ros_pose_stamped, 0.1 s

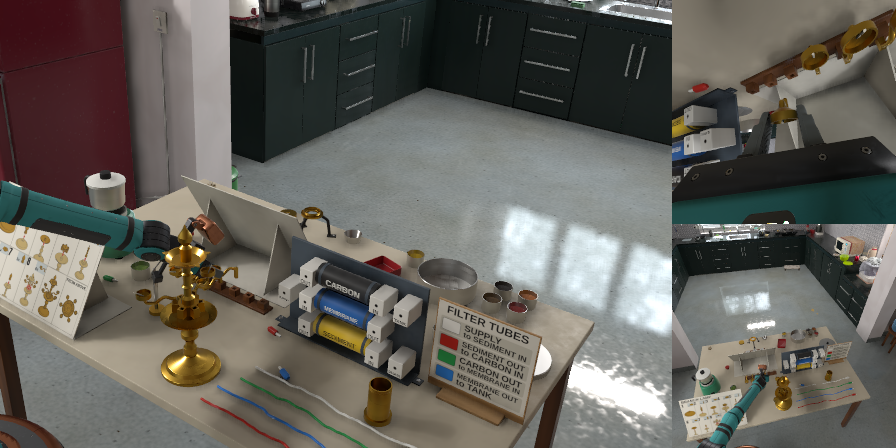R 720 -75 129, 77 6 -64, -6 100 2, 35. Base. Camera -71 -1615 1173, 54 70 -46, 81 -59 5
pose: {position: {x: 0.7195, y: -0.0752, z: 0.1291}, orientation: {x: -0.024, y: 0.905, z: 0.023, w: 0.423}}
gripper: {position: 0.0350}
base: {forward: 0.0000, left: 0.0000, turn_left: 0.000}

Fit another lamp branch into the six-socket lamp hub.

pose: {position: {x: 0.7108, y: -0.0786, z: 0.1521}, orientation: {x: 0.049, y: 0.908, z: -0.006, w: 0.415}}
gripper: {position: 0.0000}
base: {forward: 0.0000, left: 0.0001, turn_left: 0.000}
